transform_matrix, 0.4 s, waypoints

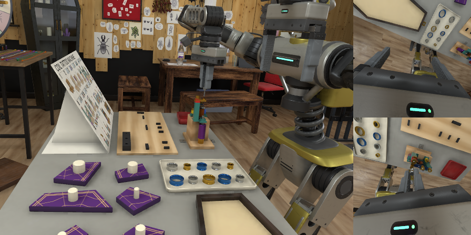R 311 -117 213, 0 0 -100, 31 -95 -1, 11. L 328 252 319, 0 0 -100, 0 -100 0, 110. Base. Camera 728 706 383, -35 -89 -30, -94 35 7
right matrix: 0.951 0.310 -0.002 0.311 0.310 -0.951 0.005 -0.117 0.000 -0.005 -1.000 0.213; gripper: 0.011
left matrix: 1.000 0.001 0.001 0.328 0.001 -1.000 0.000 0.252 0.001 0.000 -1.000 0.319; gripper: 0.110
base: 0.000 0.000 0.000

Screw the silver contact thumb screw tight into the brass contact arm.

right matrix: 0.953 0.302 -0.002 0.310 0.302 -0.953 0.005 -0.117 0.000 -0.005 -1.000 0.205; gripper: 0.000
